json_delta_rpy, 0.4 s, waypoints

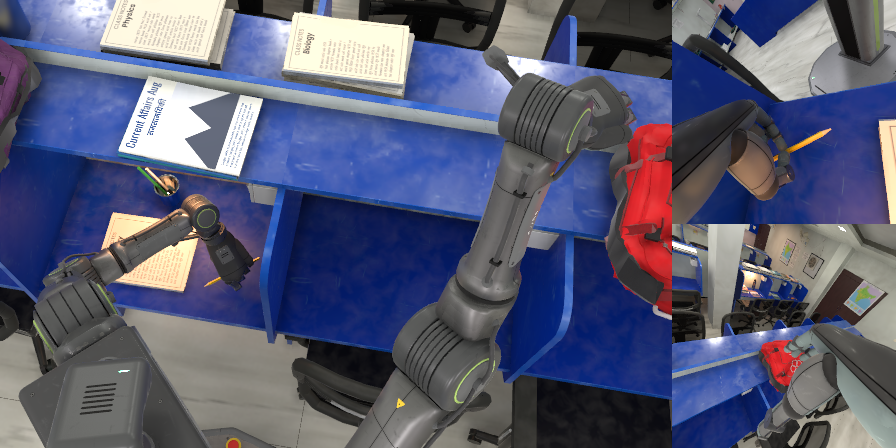R 745 -8 1763, 13 15 -98, 99 -11 11, 114, tips 18 -13 147, 25 124 148, 5 125 149, -15 125 145, -33 123 122. L 414 439 801, 20 10 -97, 10 99 12, 0, tips 21 -45 127, 23 -63 129, 8 -53 75, -12 -51 66, -26 -50 60. Camera 166 -240 2563, 28 33 -90, 81 -59 4

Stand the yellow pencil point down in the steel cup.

{"right": {"position": {"x": 0.2, "y": -0.1, "z": -0.1}, "thumb": {"thumb_x": 0.0, "thumb_y": 0.1, "thumb_z": 0.0}, "index": {"index_x": 0.0, "index_y": -0.1, "index_z": 0.0}, "middle": {"middle_x": 0.0, "middle_y": -0.1, "middle_z": 0.0}, "ring": {"ring_x": 0.0, "ring_y": -0.1, "ring_z": 0.0}}, "left": {"position": {"x": 9.3, "y": 101.7, "z": 70.0}, "rotation": {"roll": 10.8, "pitch": -18.9, "yaw": 20.7}, "thumb": {"thumb_x": 0.4, "thumb_y": -3.7, "thumb_z": -1.4}, "index": {"index_x": 0.1, "index_y": 3.2, "index_z": -1.7}, "middle": {"middle_x": 0.0, "middle_y": 0.3, "middle_z": 0.4}, "ring": {"ring_x": -0.3, "ring_y": -0.3, "ring_z": -0.3}, "little": {"little_x": 0.5, "little_y": 0.0, "little_z": -0.1}}}
